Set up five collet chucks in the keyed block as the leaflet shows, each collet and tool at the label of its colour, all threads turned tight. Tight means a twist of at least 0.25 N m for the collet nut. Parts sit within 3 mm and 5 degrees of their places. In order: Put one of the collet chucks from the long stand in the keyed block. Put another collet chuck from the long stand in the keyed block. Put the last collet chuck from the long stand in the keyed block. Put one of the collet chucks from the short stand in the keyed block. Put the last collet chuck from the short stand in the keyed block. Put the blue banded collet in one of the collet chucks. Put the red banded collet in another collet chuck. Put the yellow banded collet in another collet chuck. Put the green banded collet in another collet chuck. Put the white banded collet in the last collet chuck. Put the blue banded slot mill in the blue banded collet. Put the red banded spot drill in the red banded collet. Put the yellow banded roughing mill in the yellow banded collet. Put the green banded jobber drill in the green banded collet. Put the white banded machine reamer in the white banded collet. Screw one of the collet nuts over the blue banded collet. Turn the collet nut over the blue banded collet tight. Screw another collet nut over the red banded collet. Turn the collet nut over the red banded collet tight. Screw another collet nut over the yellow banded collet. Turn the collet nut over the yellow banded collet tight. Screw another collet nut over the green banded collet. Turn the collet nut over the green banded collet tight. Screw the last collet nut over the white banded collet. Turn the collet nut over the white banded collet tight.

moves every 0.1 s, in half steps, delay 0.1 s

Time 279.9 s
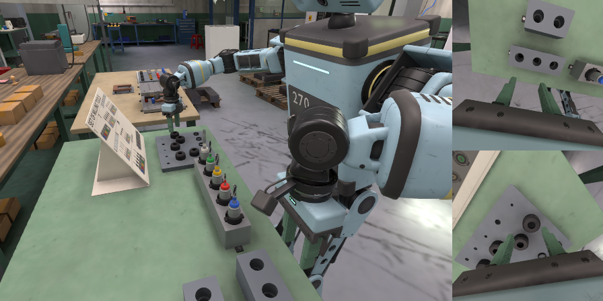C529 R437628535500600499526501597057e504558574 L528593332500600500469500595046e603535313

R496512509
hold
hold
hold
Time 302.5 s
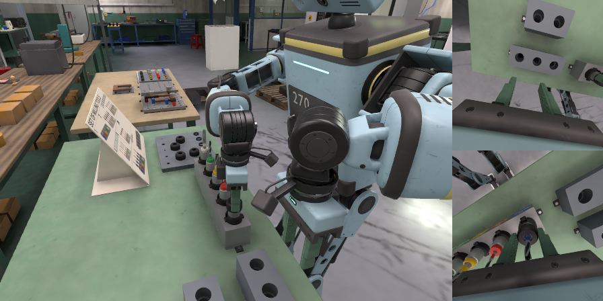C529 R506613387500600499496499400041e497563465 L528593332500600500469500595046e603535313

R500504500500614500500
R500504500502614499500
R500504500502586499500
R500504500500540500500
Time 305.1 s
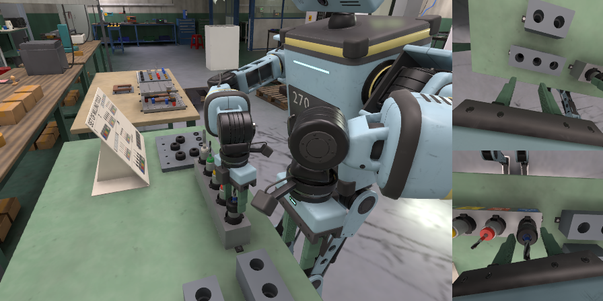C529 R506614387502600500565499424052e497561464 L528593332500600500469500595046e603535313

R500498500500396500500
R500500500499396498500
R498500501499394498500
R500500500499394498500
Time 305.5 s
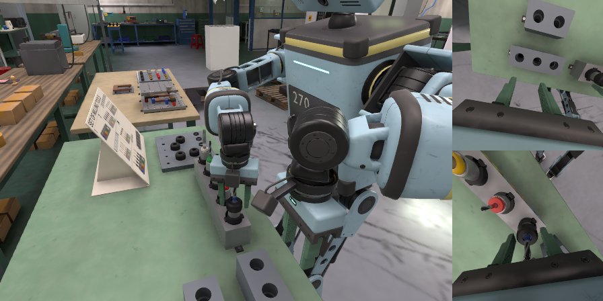C529 R506614387501600501600499493052e497559464 L528593332500600500469500595046e603535313

R500500500499398498460
R500500500499432498460
R500498500500474500460
R500500500500496500490
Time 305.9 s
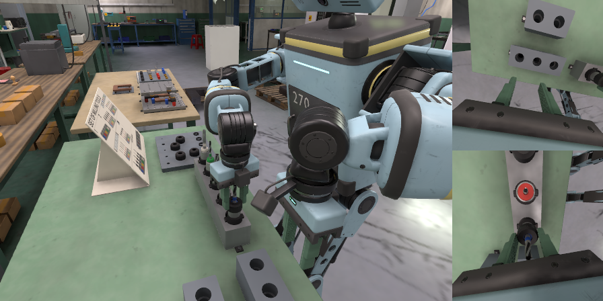C529 R506614387501600501586499551041e497557464 L528593332500600500469500595046e603535313

R500500500500504500490
R500500500498534501490
R499502498497574502500e497514506
R499502498497594502500
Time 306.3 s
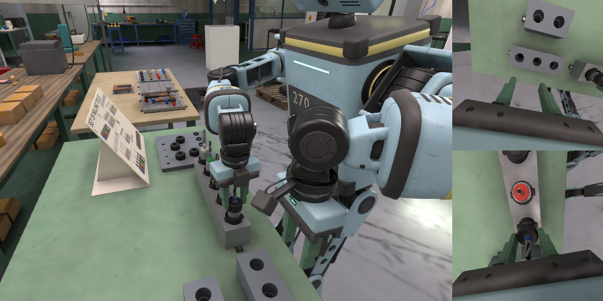C529 R506614387501600501594499535041e497557464 L528593332500600500469500595046e603535313

R499502498498598501500
R499502498501598502500
R500502500501598502500
R500502500501598502500
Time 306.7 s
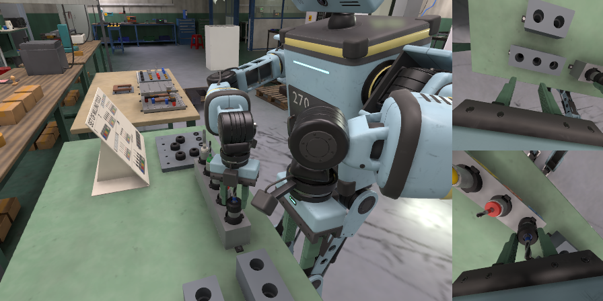C529 R506614387501600499593499462041e497560465 L528593332500600500469500595046e603535313

R500502500500598500500
R500502500500598500500
R500502500501596502500
R502502499503572501500e508514498
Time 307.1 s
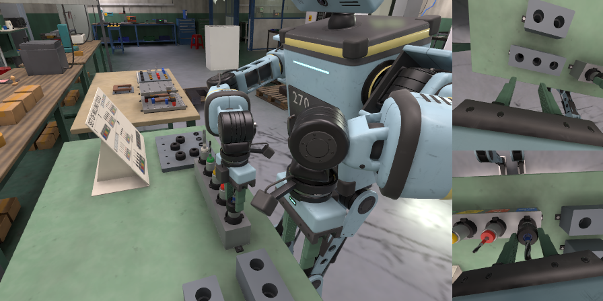C529 R506614387501600498550498413041e497562465 L528593332500600500469500595046e603535313

R502502499502542499500
R500502500500526500500
R500502500500522500500
R502502499502522499500
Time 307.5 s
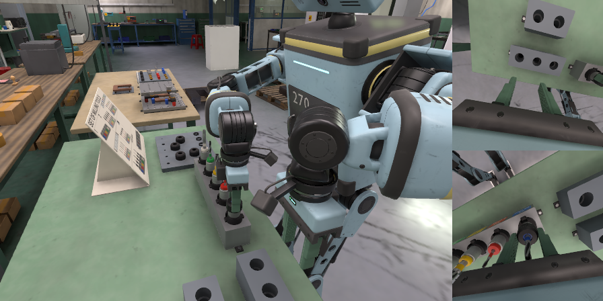C529 R506614387500600498510498401041e497564465 L528593332500600500469500595046e603535313

R502502499502522499500
R502502499500522500500
R502502499500522500500
R502502499502522499500
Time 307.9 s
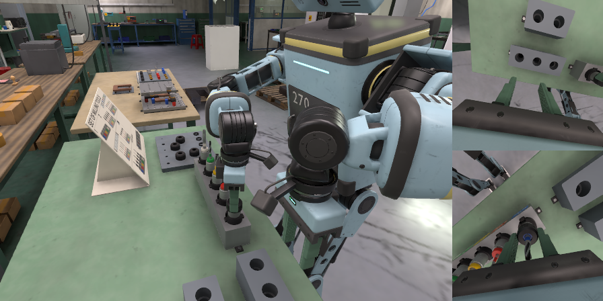C529 R506614387500600498493498400041e498564465 L528593332500600500469500595046e603535313

R502502499502522499500
R502502499502522499500
R502502499500522500500
R502502499500518500500
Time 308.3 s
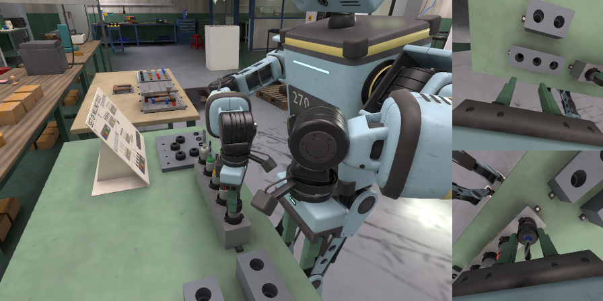C529 R506614387500600499477499403041e498565465 L528593332500600500469500595046e603535313

R502502499502514499500
R502502499502510499500
R502502499500508500500
R502502499500510500500
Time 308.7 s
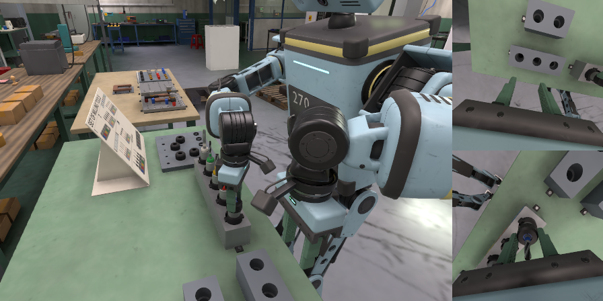C529 R506614387500600499468499405041e498565465 L528593332500600500469500595046e603535313

R502502499500510500500
R500500500500498500500
hold
hold
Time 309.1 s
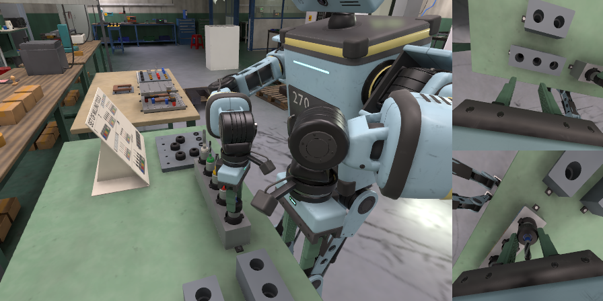C529 R506614387500600499467499406041e498565465 L528593332500600500469500595046e603535313

hold
hold
R500500500500500500515
hold
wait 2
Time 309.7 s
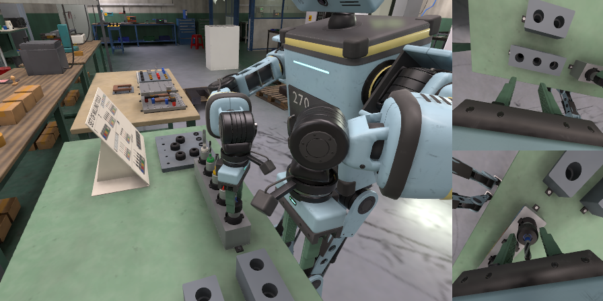C529 R506614387500600499467499406056e498565465 L528593332500600500469500595046e603535313

R500498500
R500486500
R500468500
R499442498500496500500
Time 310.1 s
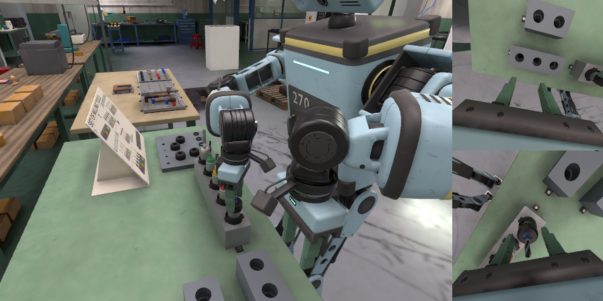C529 R506612387500600499467499406056e498564465 L528593332500600500469500595046e603535313

R498424501500490500500e489444497
R491420517500482500500e477436513
R480430537500476500500e466438533
R467456563501474497500e456460560
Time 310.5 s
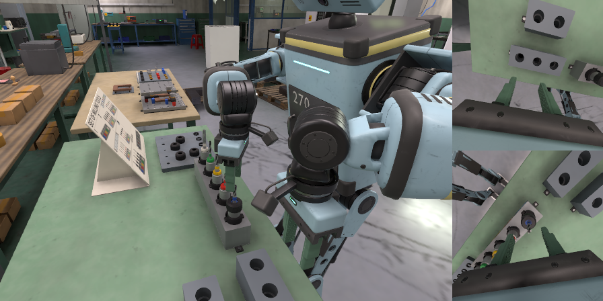C529 R504596389499600499477499403056e495554466 L528593332500600500469500595046e603535313

R458480584501472497500
R453496594500472500500
R453498594500472500500
R453498594502470499500
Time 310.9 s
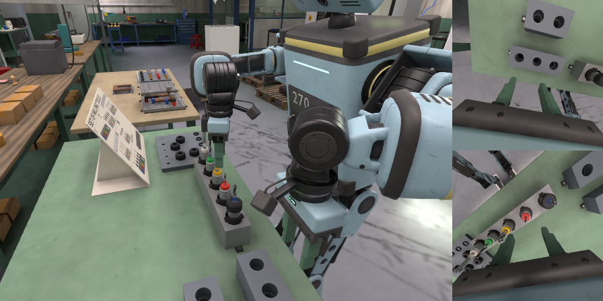C529 R496591405500600499495499400056e485549482 L528593332500600500469500595046e603535313

R453498594502470499500
R453500594502472499500
R453500594502472499500
R453498594500472500500
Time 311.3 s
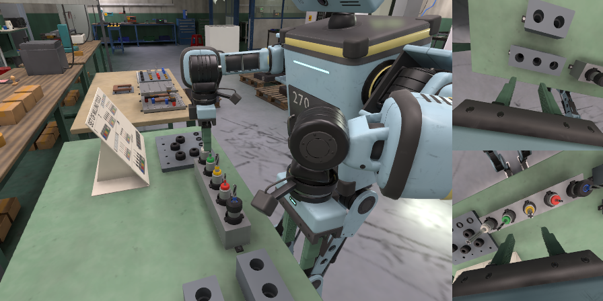C529 R484591429500600499520499402056e479550503 L528593332500600500469500595046e603535313

R453498594500472500500
R453498594502470499500
R453498594502470499500
R453504594500472500500
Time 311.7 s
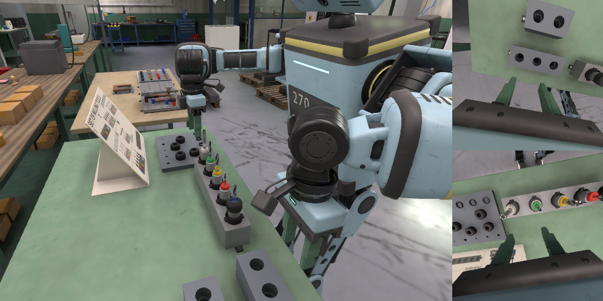C529 R473590450500600499542499409056e478550524 L528593332500600500469500595046e603535313

R453514591500472500500
R456532588500472500500
R457548582500472500500
R460558579501470502500
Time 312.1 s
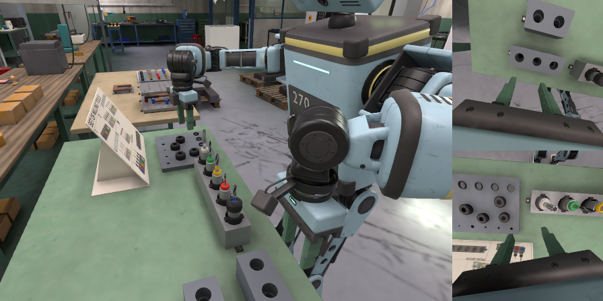C529 R463595469500600499561499420056e483552543 L528593332500600500469500595046e603535313

R463562577501470502500
R463564577500472500500
R463562577500472500500
R462562575500470500500
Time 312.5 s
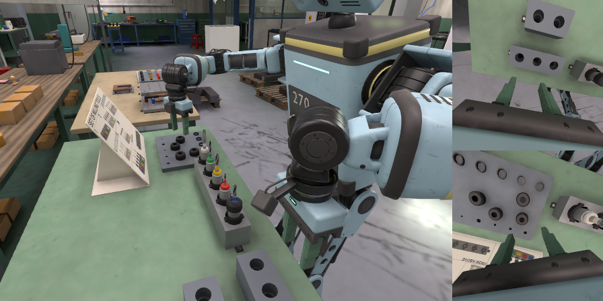C529 R455608484500600499575500434056e489556555 L528593332500600500469500595046e603535313

R462564575500470500500
R465562571500472500500
R468558565499476503500
R477548548499482503500
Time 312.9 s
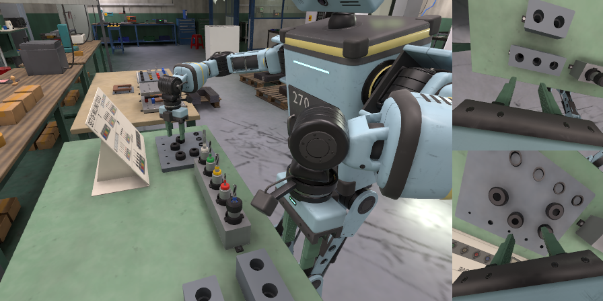C529 R446623502500600499589500454056e494560562 L528593332500600500469500595046e603535313

R486536529
R494520513500498500500
hold
hold
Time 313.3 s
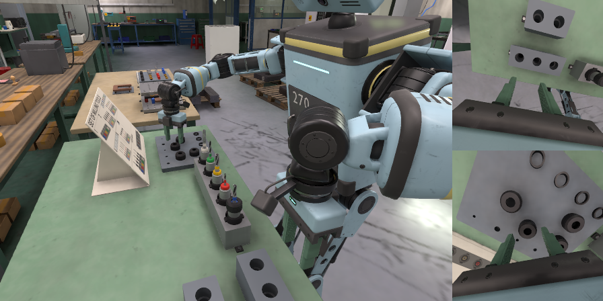C529 R443630508500600499592500460056e496562564 L528593332500600500469500595046e603535313

R500512500501498502500
R500524500
R502530499500498500500
R500526500500498500460
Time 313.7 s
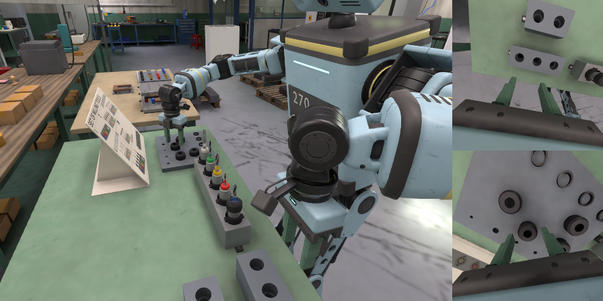C529 R443633508499600499592501461056e496563564 L528593332500600500469500595046e603535313

R500516500500498500460
R500506500500500500460
R500502500500500500490
R502498499500500500490
R501484497500500500490
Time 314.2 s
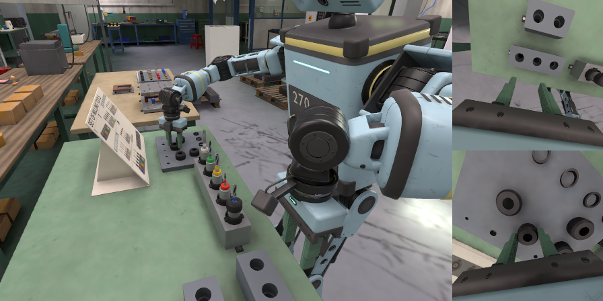C529 R443636508499600499592500461041e496564563 L528593332500600500469500595046e603535313

R502466492500496500500
R514446471500478500500
R527434450500456500500
R534432434502436499500
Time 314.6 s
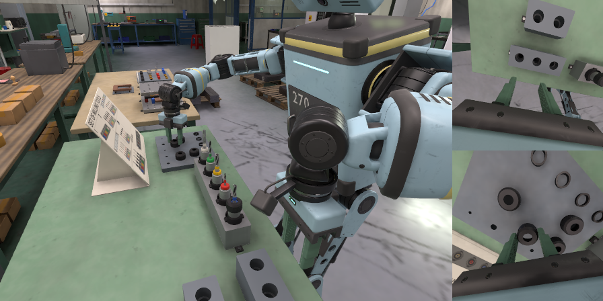C529 R444629505499600499595501468041e495562564 L528593332500600500469500595046e603535313

R539434427501424497500
R539434424499422498500
R540434426499422498500
R540434426501420497500e471474457
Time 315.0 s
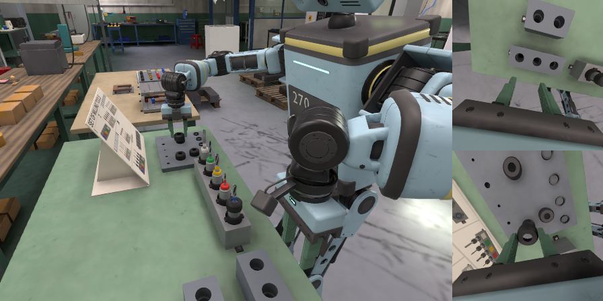C529 R452616492499600500599501515041e491558558 L528593332500600500469500595046e603535313

R539434424501420497500e469470451
R539434424499422498500
R539436424499422498500
R542446420500420500500
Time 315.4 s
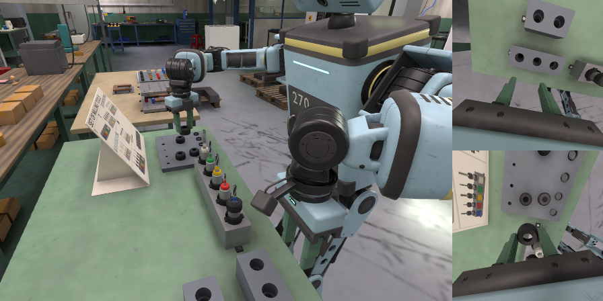C529 R461601475500600500572500569041e485552548 L528593332500600500469500595046e603535313

R545458414500420500500
R549474409500422500500
R550486407499422498500
R550494407499422498500
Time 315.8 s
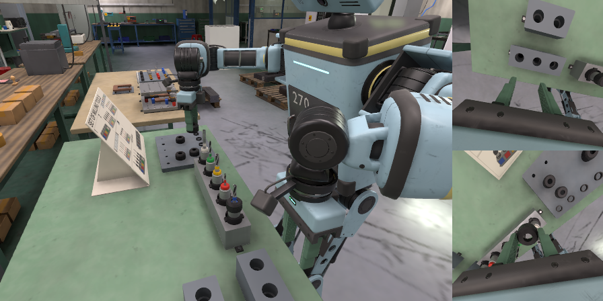C529 R471591457500600501519499598041e479549531 L528593332500600500469500595046e603535313

R550496407498422501500
R550500407498420501500
R550506407500420500500
R550510407499422498500
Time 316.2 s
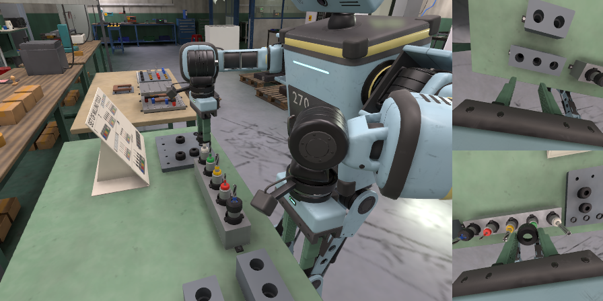C529 R484589434499600500452499588041e478548511 L528593332500600500469500595046e603535313

R550512407497422499500
R547516413497424499500
R543520422498430501500
R531524445498454501500
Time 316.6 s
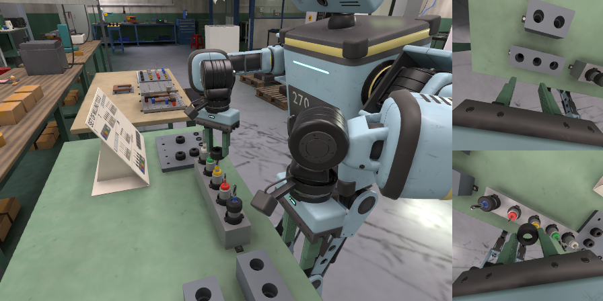C529 R495592414500600500411500545041e482549490 L528593332500600500469500595046e603535313

R517524469498478501500
R506514487500492500500
R501504497
hold
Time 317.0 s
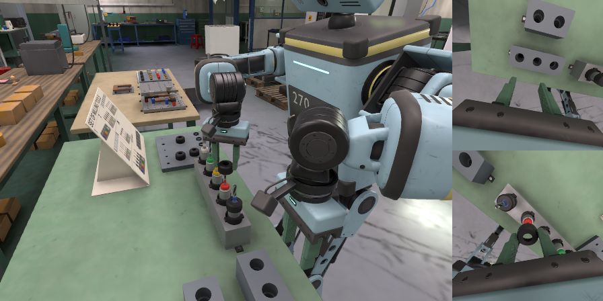C529 R500597405499600500403499524041e485550482 L528593332500600500469500595046e603535313

hold
R499512498499492498500
R497526499499484498500
R497538499500478500500
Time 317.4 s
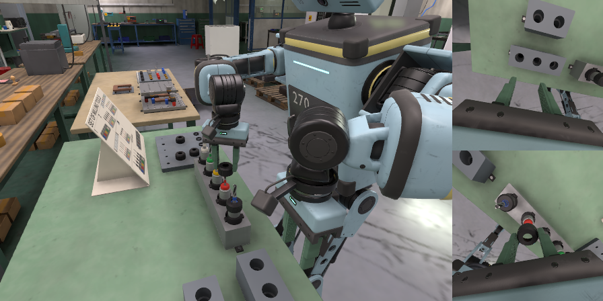C529 R500599405500600499402500519041e485551482 L528593332500600500469500595046e603535313

R500544500498476501500
R502546499498480501500
R500542500500486500500
R500532500
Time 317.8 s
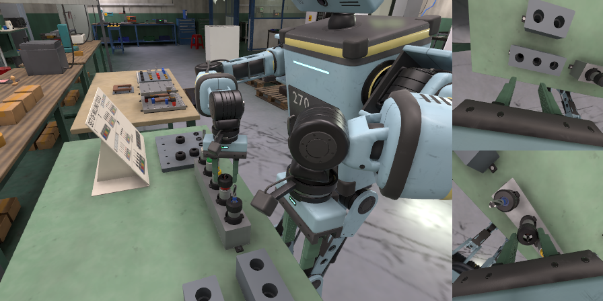C529 R499609405499600499400500504041e485556482 L528593332500600500469500595046e603535313

R500524500500506500500
R500512500500548500500
R500504500499590498500
R500502500499610498500
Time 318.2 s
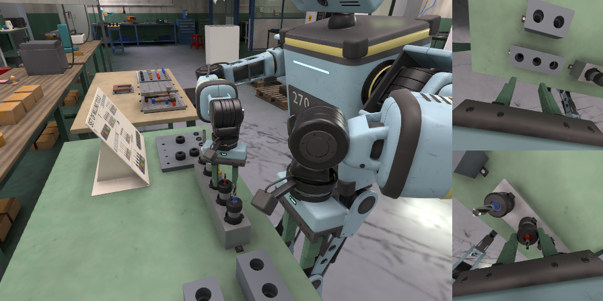C529 R499613405499600499404500527041e486558483 L528593332500600500469500595046e603535313

R500502500500614500500
R500502500499614498500
R500502500499616498500
R500504500500616500500
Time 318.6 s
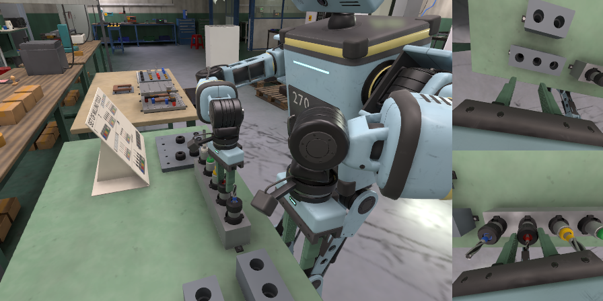C529 R499613405499600499457501590041e486561483 L528593332500600500469500595046e603535313

R500504500499614498500
R500504500499614498500
R501504502500616500500e507524500
R501504502500616500500
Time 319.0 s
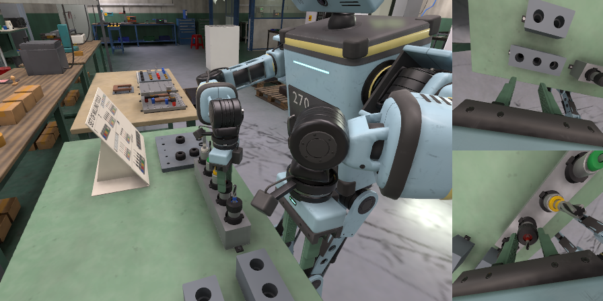C529 R499613405500600499542501591041e487563483 L528593332500600500469500595046e603535313

R503504501500614500500
R503504501500614500500
R503504501502614499500
R503504501502616499500e511528498
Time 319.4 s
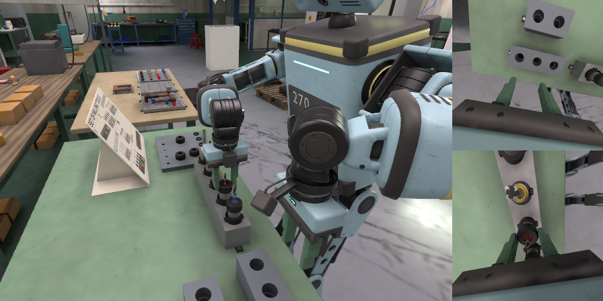C529 R499613405499600499596501527041e488568483 L528593332500600500469500595046e603535313

R503504501500616500500
R503504501500614500500
R504504500499614498500
R504504500499614498500
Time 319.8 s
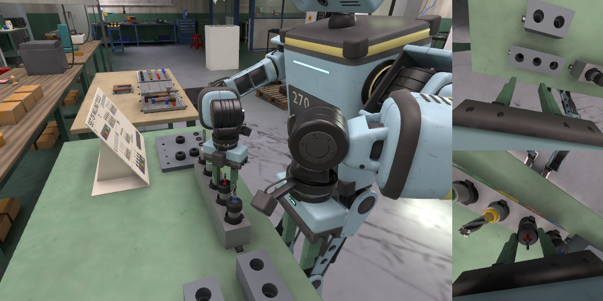C529 R499613405499600499583500444041e490573482 L528593332500600500469500595046e603535313

R504506500502614499500e518534494
R504506500501616497500
R504506500499614498500
R504506500500614500500
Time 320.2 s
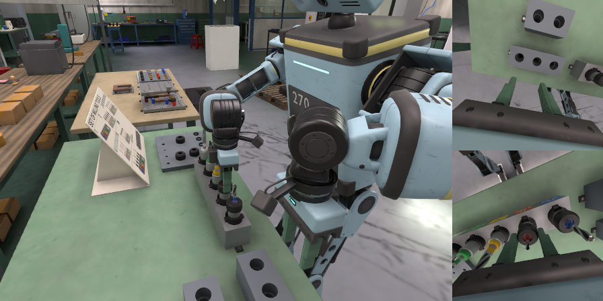C529 R499613405499600499510499401041e493579481 L528593332500600500469500595046e603535313

R504506500502616499500
R503506498501614497500e530536487
R504506500499606498500
R504506500500566500500
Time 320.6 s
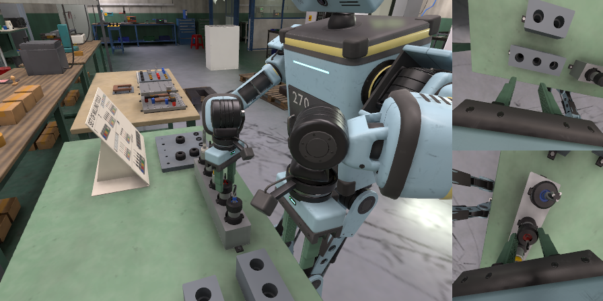C529 R499613405499600499431499427041e498585479 L528593332500600500469500595046e603535313

R504506500502524499500
hold
hold
R500500500500500500500
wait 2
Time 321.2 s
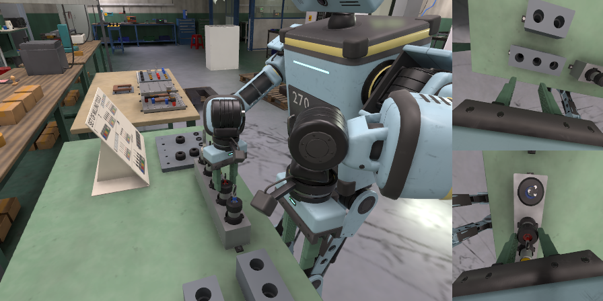C529 R499613405499600499418498442041e500587478 L528593332500600500469500595046e603535313

hold
R502500499500500500510
hold
hold
hold
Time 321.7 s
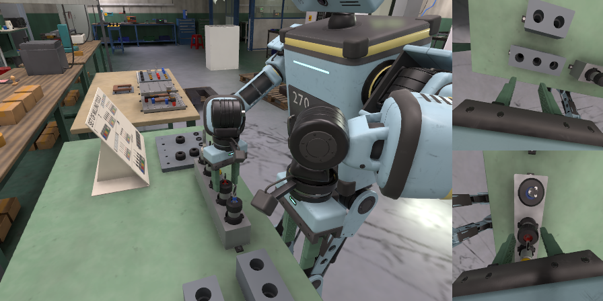C529 R499612405499600499418499442051e500587478 L528593332500600500469500595046e603535313

R498500501500498500500
R497500499499464498500e473468513
R497500499499420498500e443428526
R497500502499396498500e438404524
R498500501498392497500e454416517
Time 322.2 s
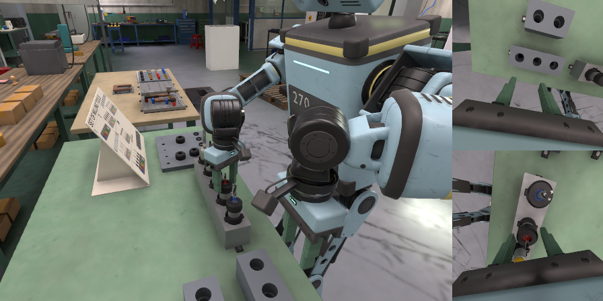C529 R499612405499600498439498421051e494580481 L528593332500600500469500595046e603535313

R498498501498392497500
R501500502499392498500
R500500500499392498500
R500498500499392498500
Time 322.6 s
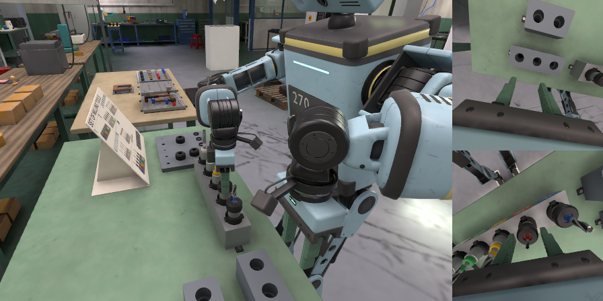C529 R499613405501600499518499402051e488567483 L528593332500600500469500595046e603535313

R500498500499390498500
R500500500499390498500
R500500500498392501500
R500500500497392499500
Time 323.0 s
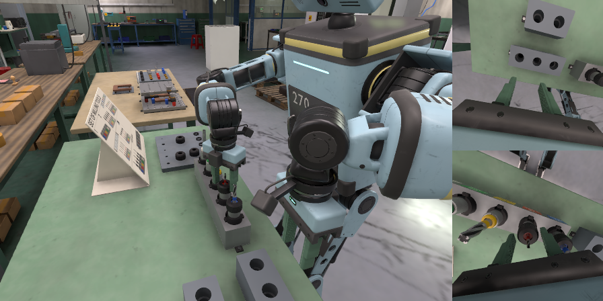C529 R499613405502600500585499447051e487563482 L528593332500600500469500595046e603535313

R498500501499392498500
R498500501500392500500
R500500500500390500500
R500500500499390498500
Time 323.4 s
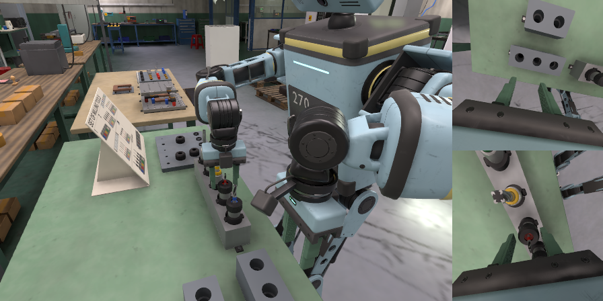C529 R499613405501600501599499517051e486560482 L528593332500600500469500595046e603535313

R499498498499392498500
R500500500499392498500
R500500500500392500500
R500500500500392500500
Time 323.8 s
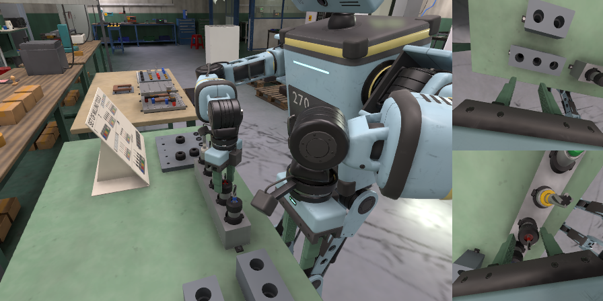C529 R499613405500600501544499590051e486557482 L528593332500600500469500595046e603535313

R500500500499392498500
R499500498499392498500
R499500498499390498500
R500500500500390500500
